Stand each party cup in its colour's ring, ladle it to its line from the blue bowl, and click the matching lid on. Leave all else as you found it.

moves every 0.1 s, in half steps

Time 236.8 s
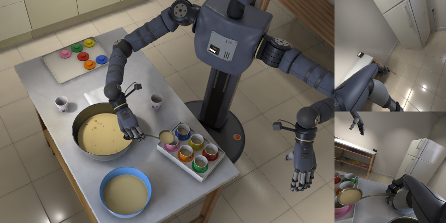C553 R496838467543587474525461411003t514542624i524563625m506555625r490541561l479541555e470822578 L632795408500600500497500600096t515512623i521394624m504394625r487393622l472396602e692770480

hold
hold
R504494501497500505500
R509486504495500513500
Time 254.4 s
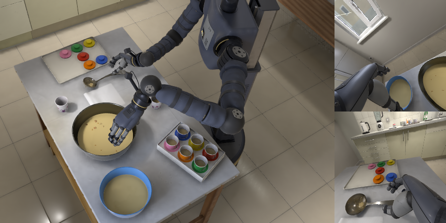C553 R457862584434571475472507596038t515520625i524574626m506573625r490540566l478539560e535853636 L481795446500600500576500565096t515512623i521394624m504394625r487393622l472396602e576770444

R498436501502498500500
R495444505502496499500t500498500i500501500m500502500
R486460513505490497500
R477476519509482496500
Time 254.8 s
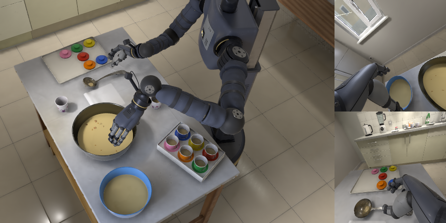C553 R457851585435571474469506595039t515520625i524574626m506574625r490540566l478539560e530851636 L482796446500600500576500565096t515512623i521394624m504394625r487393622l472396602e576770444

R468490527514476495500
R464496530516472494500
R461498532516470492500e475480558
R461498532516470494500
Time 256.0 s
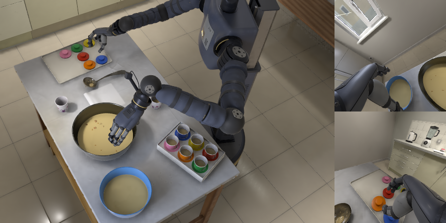C553 R434849605468590471417488554041t515519625i524575626m506575625r490540566l478539560e517835666 L481795446500600500576500565096t515512623i521394624m504394625r487393622l472396602e576770444

R462500530516470492500
R461504532516470492500
R461506532514470493500
R461510532514470493500
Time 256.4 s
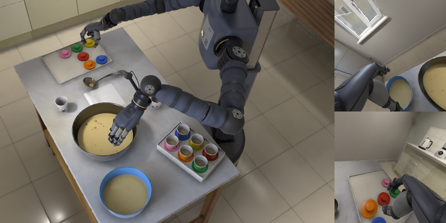C553 R426850612480595477406488532041t515519625i524575626m506575625r490540566l479539560e514828672 L481795446500600500576500565096t515512623i521394624m504394625r487393622l472396602e576770444

R459514533516472494500
R459516533516472494500
R459522533516470494500
R456528534516470494500
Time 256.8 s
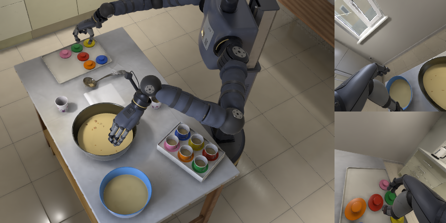C553 R416854621491599486401492506041t515519625i524575626m506575625r490540566l478539560e509822673 L481795446500600500576500565096t515512623i521394624m504394625r487393622l472396602e576770444

R456534534516470494500
R456536534516472494500
R459536531514474495500
R467530527511478497500
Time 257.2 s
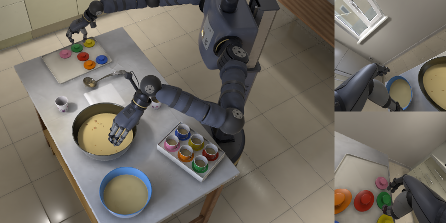C553 R406862629499600496401498484041t515519625i524575626m506575625r490540566l478539560e504817669 L481795446500600500576500565096t515512623i521394624m504394625r487393622l472396602e576770444

R479520517509486498500
R490510508504494499500
R497504503
hold
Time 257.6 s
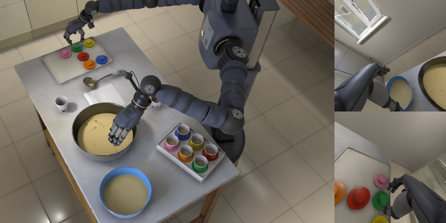C553 R404865632500600500403500477041t515519625i524575626m506575625r490540566l478539560e502815666 L481795446500600500576500565096t515512623i521394624m504394625r487393622l472396602e576770444

hold
hold
hold
R500508500
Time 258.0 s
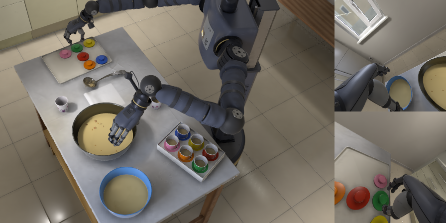C553 R403865632500600500403500477041t515519625i524575626m506575625r490540566l478539560e502815666 L481795446500600500576500565096t515512623i521394624m504394625r487393622l472396602e576770444

R500518500
R500528498
R500532498t500505500i500495500m500496500
R502530499t500506500i500494500m500495500
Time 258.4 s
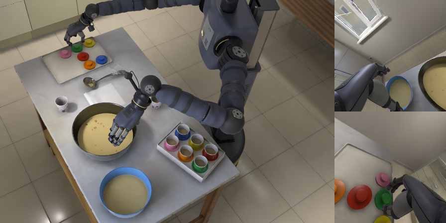C553 R403869632500600500403500478041t515519625i524575626m506575625r490540566l478539560e502817664 L481795446500600500576500565096t515512623i521394624m504394625r487393622l472396602e576770444

R500520500t500506500i500494500
R500510502t500505500i500494500m500495500
Rt500505500i500494500m500495500
Rt500505500i500494500m500495500
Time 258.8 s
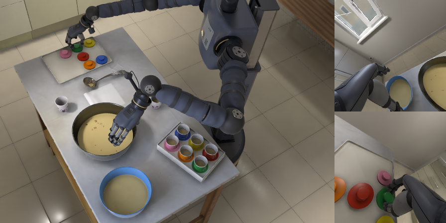C553 R404873632500600500403500478027t515526625i524567626m506568625r490540566l478539560e502818663 L481795446500600500576500565096t515512623i521394624m504394625r487393622l472396602e576770444

Rt500500499i500499500m500495500
R500502500i500499499m500495500
Rm500498500
Rt501508499i499495499m500500499l500500499
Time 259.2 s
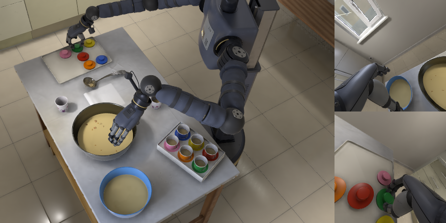C553 R404873632500600500403500478025t515524624i524565625m506563625r490540566l478539560e502818663 L482795446500600500576500565096t515512623i521394624m504394625r487393622l472396602e576770444

Rt501511498i499494499m500500499r500500497l501500497
R500494500t500508499i499495499
R500486500r500500497
R500466500r500500497l500500498
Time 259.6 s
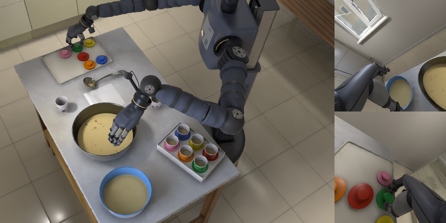C553 R404872632500600500403500477023t514526624i524565626m506565625r490540563l479539557e502818664 L481795446500600500576500565096t515512623i521394624m504394625r487393622l472396602e576770444

R500442500t501507499
R500420500r500501498l500501498
R500408500i500495499r500501498e489462520
R500408502l500501498
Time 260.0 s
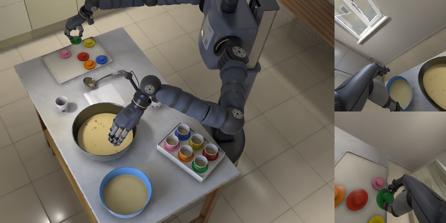C553 R403856632500600500403500478023t514527624i524564626m506565625r490541561l479540555e501812668 L481795446500600500576500565096t515512623i521394624m504394625r487393622l472396602e576770444

R500416500i499494499m500498500r500501498
R502436500
R500458500
R500478500t502507499m500498499
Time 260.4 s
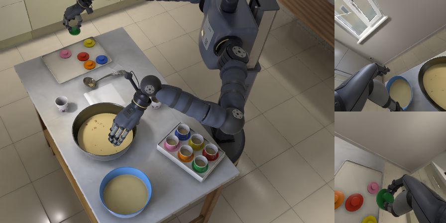C553 R404842632500600500403500478022t514527624i524564626m506564625r490541559l478540553e499807669 L482795446500600500576500565096t515512623i521394624m504394625r487393622l472396602e576770444

hold
R500500500r499501499
Rt501508498l500501499
hold
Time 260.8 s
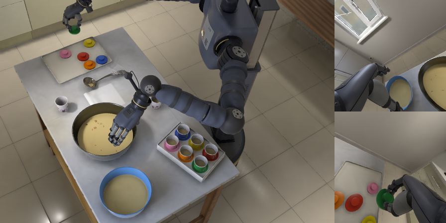C553 R404840632500600500403500478022t515527625i524564626m506564625r490542558l478541553e499806669 L481795446500600500576500565096t515512623i521394624m504394625r487393622l472396602e576770444

B500500503
B500500511
B500500524
R501500496 L503500497 B500500536
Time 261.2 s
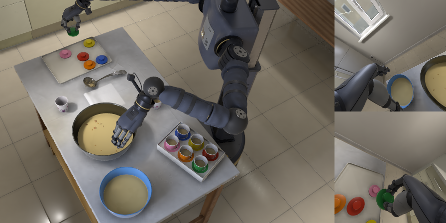C553 R402841625500600499403500474022t515527624i524564626m506564625r490542558l478541553e496806666 L486795442500600500574500568096t515512623i521394624m504394625r487393622l472396602e581770443

R501498494502498500500 B500500547
L503500497 B500500556
R500498498 L502500499 B500500564
R500500498 B500500570
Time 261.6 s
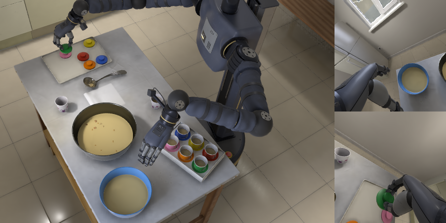C553 R398840592500600500409500458022t515527624i524564626m506564625r490542558l478541553e484806648 L512795425500600500561500579096t515512623i521394624m504394625r487393622l472396602e605770443

L502500500 B500500573
B500500575
L502500500 B500500574
B500500572
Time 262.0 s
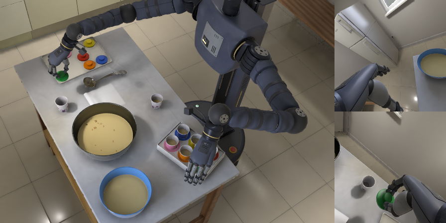C553 R400841551500600500420500440022t515527624i524564626m506564625r490542558l478541553e472806620 L546796412500600500544500590096t515512623i521394624m504394625r487393622l472396602e637770449

B500500567
B500500561
B500500552
B500500543
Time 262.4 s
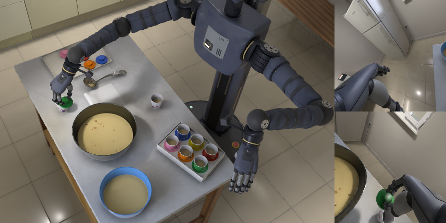C553 R412840509500600500435500424022t515527624i524564626m506564625r490542558l478541553e467806596 L585796405500600500524500597096t515512623i521394624m504394625r487393622l472396602e662771459

R497500503 L498498501 B500500532
L496498501 B500500519
R497500503 B500500507
R497500505 L496500501
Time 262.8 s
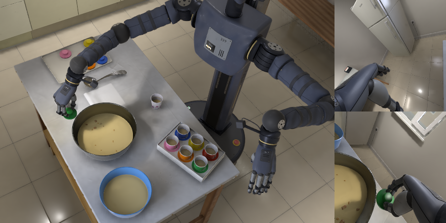C553 R417840498500600500440500420022t515527624i524564626m506564625r490542558l478541553e467806587 L596795404500600500517500599096t515512623i521394624m504394625r487393622l472396602e670770464

hold
hold
R502500499
hold
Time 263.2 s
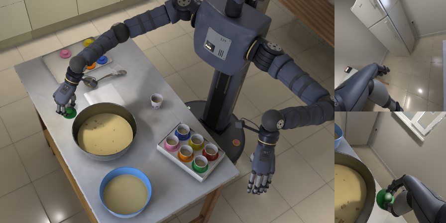C553 R417840498500600500440500420022t515527624i524564626m506564625r490542558l478541553e467806588 L596796404500600500517500599096t515512623i521394624m504394625r487393622l472396602e670770463

hold
hold
R500488500
R504476499
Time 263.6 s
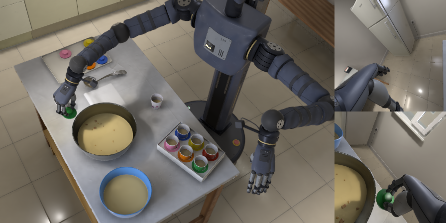C553 R417840498500600500440500420022t515527624i524564626m506564625r490542558l478541553e467806588 L596796404500600500517500599096t515512623i521394624m504394625r487393622l472396602e670770463

R516466496500498500500
R529464493500496500500
R551474486500494500500
R571490481500492500500
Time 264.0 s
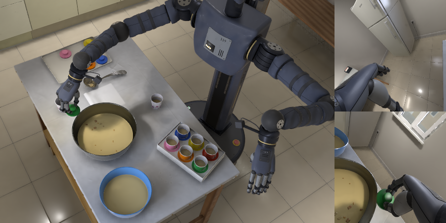C553 R424833496500600500442500418022t515527624i524564626m506564625r490542558l478541553e466805588 L596796404500600500517500599096t515512623i521394624m504394625r487393622l472396602e670770463

R588498477500488500500
R598498471500486500500
R602500470500488498500
R604500470500488498500
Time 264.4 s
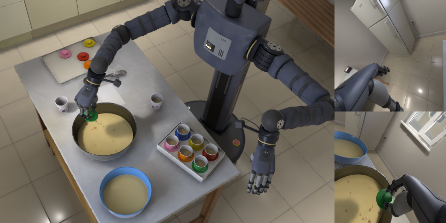C553 R442833491499600500449500414022t515527624i524564626m506564625r490542558l478541553e468809586 L596796404500600500517500599096t515512623i521394624m504394625r487393622l472396602e670770463

R602500472500488500500e511510480
R602500472500486500500e513508474
R602500472500486498500e516508469
R602502472500488498500
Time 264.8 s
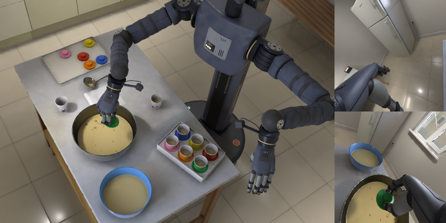C553 R468833483500600500459500409022t515527624i524564626m506564625r490542558l478541553e471811581 L596795404500600500517500599096t515512623i521394624m504394625r487393622l472396602e670770463

R602500470500488500500
R602500470500486500500
R602498472500486500500
R602498472500488498500
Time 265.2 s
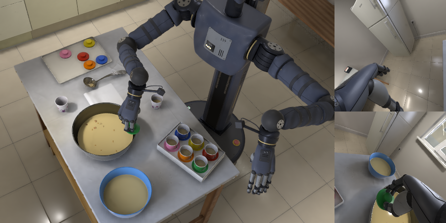C553 R490833476500600500468500405022t515527624i524564626m506564625r490542558l478541553e477813571 L596796404500600500517500599096t515512623i521394624m504394625r487393622l472396602e670770463

R602500470500488498500
R602500470500488500500
R602500472500488500500
R602500472500486500500e539494450
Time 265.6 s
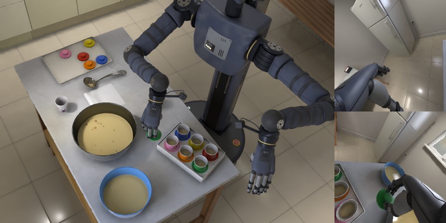C553 R513833469500600500477500403022t515527624i524564626m506564625r490542558l478541553e485814560 L596796404500600500517500599096t515512623i521394624m504394625r487393622l472396602e670770463

R602500472500486500500
R602498472498488500500
R602500472500488500500
R602500472500488500500e541468452
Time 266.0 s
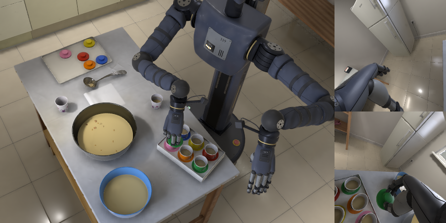C553 R533833463500600500485500401022t515527624i524564626m506564625r490542558l478541553e496813548 L596796404500600500517500599096t515512623i521394624m504394625r487393622l472396602e670770463

R602498472500488500500e528442453
R597500473498488500500e530434454
R582506475499488498500e530444462
R565512481500492498500e526452471
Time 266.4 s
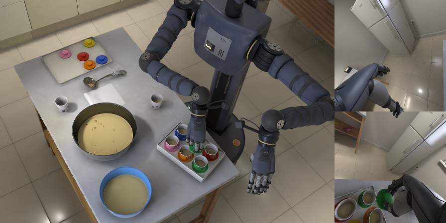C553 R557833455500600500496500400022t515527624i524564626m506564625r490542558l478541553e503800538 L596796404500600500517500599096t515512623i521394624m504394625r487393622l472396602e670770463

R544528488500494500500e517464482
R524544494e508480492
R509556498e504504499
R502556500e500522506
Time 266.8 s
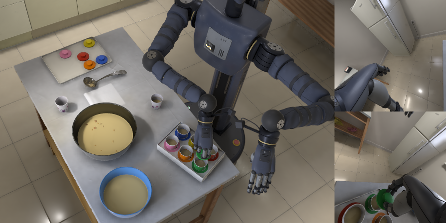C553 R563840453499600500499500400022t515527624i524564626m506564625r490542558l478541553e506795535 L596796404500600500517500599096t515512623i521394624m504394625r487393622l472396602e670770463

R500540502e501520504
R498520500
hold
hold
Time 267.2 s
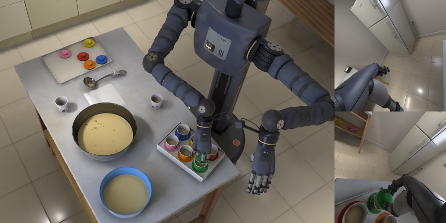C553 R563848453500600500499500400022t515527624i524564626m506564625r490542558l478541553e507798536 L596796404500600500517500599096t515512623i521394624m504394625r487393622l472396602e670771463

hold
hold
R500510500
R498522500
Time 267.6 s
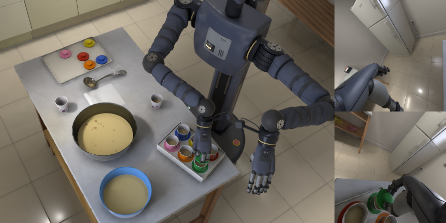C553 R563849453500600500499500400022t515527624i524564626m506564625r490542558l478541553e507799536 L596796404500600500517500599096t515512623i521394624m504394625r487393622l472396602e670770463

R498530500
R498534500
R500530502
R500522502
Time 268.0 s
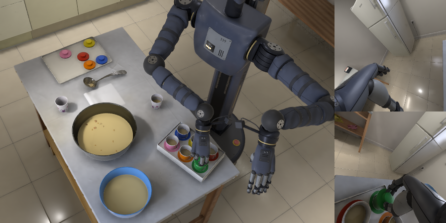C553 R563855453500600500499500400023t514527624i524564626m506564625r490542558l478541553e508803537 L596796404500600500517500599096t515512623i521394624m504394625r487393622l472396602e670770463

R500518500
R500518500
R500522502
R498526500
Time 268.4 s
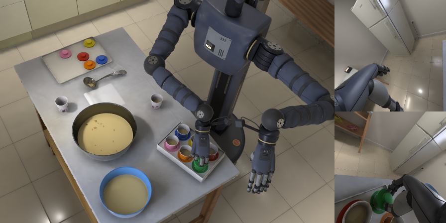C553 R563857453500600499499499400023t514526624i524564626m506564625r490542558l478541553e508804537 L596795405500600500517500599096t515512623i521394624m504394625r487393622l472396602e670770463

R498526500
R498524501
R498516501
R498506501
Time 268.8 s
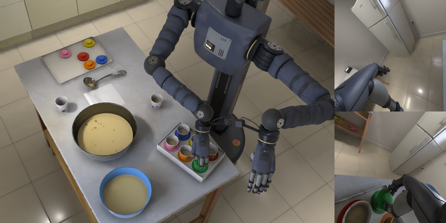C553 R563857453500600499499499400023t514526624i524564626m506564625r490542558l478541553e508804537 L596795405500600500517500599096t515512623i521394624m504394625r487393622l472396602e670771463

R496490499
R496478499e495482497
R498474500
R500482502
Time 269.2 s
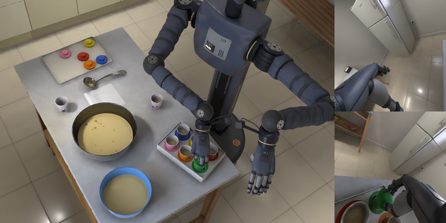C553 R563854453500600500499500400023t514526624i524564626m506564625r490542558l478541553e507801536 L596796404500600500517500599096t515512623i521394624m504394625r487393622l472396602e670771463

R500490500
hold
hold
hold
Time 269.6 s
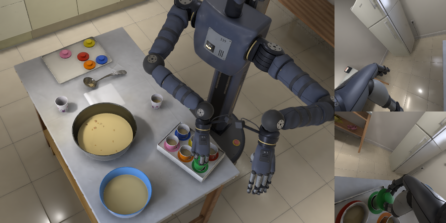C553 R563853453500600500499500400023t514526624i524564626m506564625r490542558l478541553e507801536 L596796404500600500517500599096t515512623i521394624m504394625r487393622l472396602e670771463

R500506502
R501514502
R501518502
R501516502t501507499i499495499
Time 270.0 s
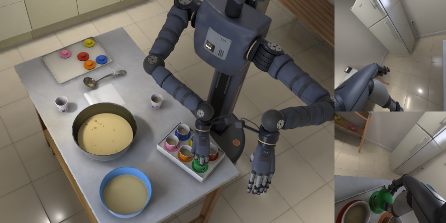C553 R563855453500600500499500400023t514526624i524564626m506564625r490542558l478541553e507802536 L596796404500600500517500599096t515512623i521394624m504394625r487393622l472396602e670771463

R500512500t500502500i500498500m500499500
R500508500t500499500i500501500m500501500
Rt500498500i500502500m500502500
R500500502t500497500i500504500m500504500
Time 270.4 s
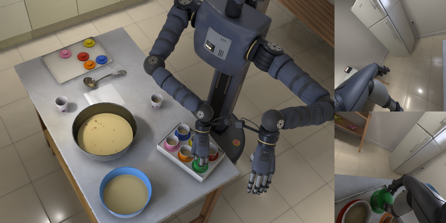C553 R563857453500600500499500400026t514524625i524565626m506565625r490542558l478541553e508803537 L596795404500600500517500599096t515512623i521394624m504394625r487393622l472396602e670770463

R500498500t500496500i500505500m500505500
Rt501494500i500511499m500508500r500498503l501498502
Rt501496500i500508499m500507500r500499505l500498503
Ri500505499l500499502
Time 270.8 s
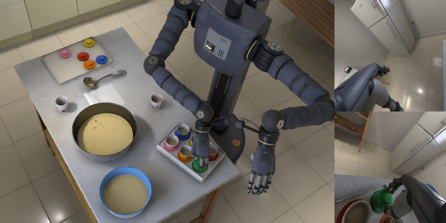C553 R563857453500600500499500400040t514519625i524575626m506573625r490541560l478540554e508803537 L596796404500600500517500599096t515512623i521394624m504394625r487393622l472396602e670771463

Rr500500504l500500502
R500498502i500499500
R500490502r500500502l501500502
R498478501r500500502
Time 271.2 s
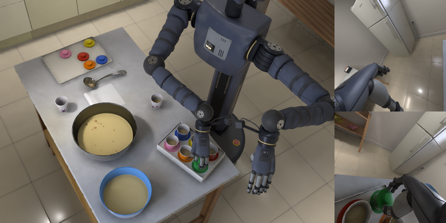C553 R563856453500600500499500400042t515518625i524575625m506575625r490541564l478540556e507803537 L596796404500600500517500599096t515512623i521394624m504394625r487393622l472396602e670771463

R495468505l500500502
R489464512500502500500l500500502
R473472524500506500500e466482512
R460486537500508500500
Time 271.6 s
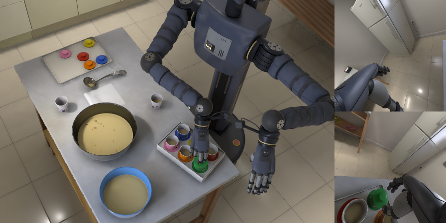C553 R561849455500600500497500400042t515518625i524575625m506575625r490541566l478540559e503799538 L596796404500600500517500599096t515512623i521394624m504394625r487393622l472396602e670770463

R444496552500512498500
R431500563500514498500
R425500570500514500500e428502556
R424500572502516500500e432498559
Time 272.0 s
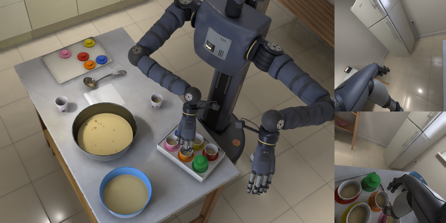C553 R546848470500600499487499401042t515518625i524575625m506575625r490541566l478540559e488800549 L596796404500600500517500599096t515512623i521394624m504394625r487393622l472396602e670770463

R425500570502516500500e436500565
R425502570502514500500e439500569
R424502572502514500500e442498574
R424500572500516500500e448498578
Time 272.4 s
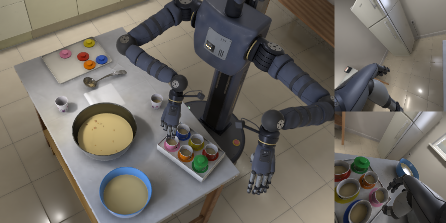C553 R530849486500600500475500403042t515518625i524575625m506575625r490541566l478540559e475800565 L596796404500600500517500599096t515512623i521394624m504394625r487393622l472396602e670770463

R425500570500516500500e453496581
R425500570502516500500e458496584
R425500570502516500500e462490587
R425500570502514500500e467488593
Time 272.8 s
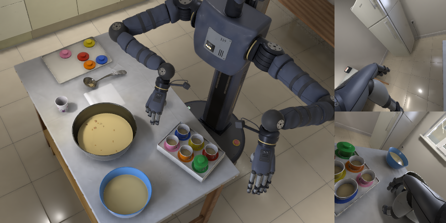C553 R513848502500600500463500407042t515518625i524575625m506575625r490541566l478540559e466799584 L596796404500600500517500599096t515512623i521394624m504394625r487393622l472396602e670770463

R425500570502514500500e472486596
R426500572500516500500e479484600
R426502572500516500500e487484602
R426500572500514500500e495480602
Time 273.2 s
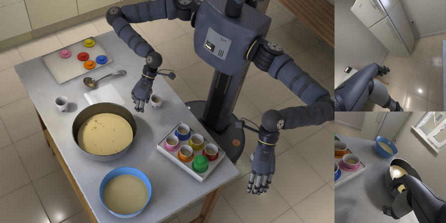C553 R497849518500600499452500412042t515518625i524575625m506575625r490541566l478540559e461796607 L596795404500600500517500599096t515512623i521394624m504394625r487393622l472396602e670770463

R428500573502514500500e500476601
R428500573502516500500
R428500573500516500500
R430500575500516500500
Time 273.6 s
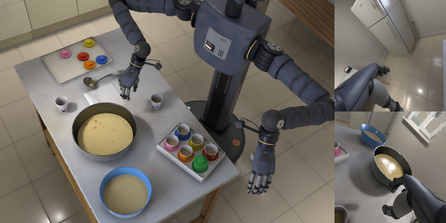C553 R483849533500600500444500417042t515518625i524575625m506575625r490541566l478540559e463791630 L596796404500600500517500599096t515512623i521394624m504394625r487393622l472396602e670770463

R433500578500516500500
R435500581500516500500
R440502584500516500500
R444502585502514500500
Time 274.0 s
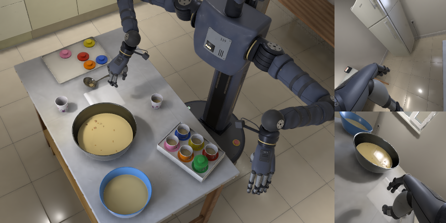C553 R467849553500600499433500426042t515518625i524575625m506575625r490541566l478540559e471784650 L596796404500600500517500599096t515512623i521394624m504394625r487393622l472396602e670770463

R444504585500514500500
R440510582500514500500
R437516579500514500500
R435518579500512500500
